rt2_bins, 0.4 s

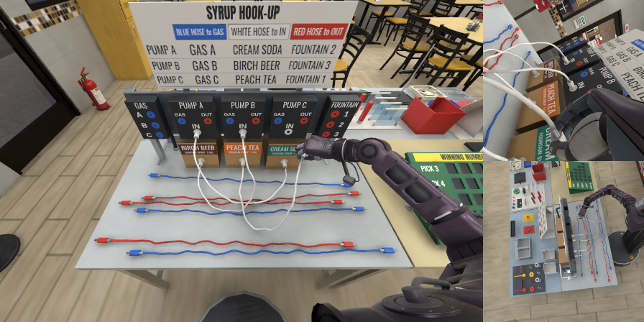R 509 -280 209, 48 7 -87, 44 84 31, 10, tips 11 27 104, 20 48 105, 5 51 105, -8 35 47, -18 35 43. Base. Head -9 49. Camera 127 -15 661, 65 -10 -75, -15 -99 0

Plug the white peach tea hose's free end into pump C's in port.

0 174 138 134 130 123 188 255 128 128 128 128 128 128 128 128 128 128 128 128 128 128 128 128 128 128 128 128
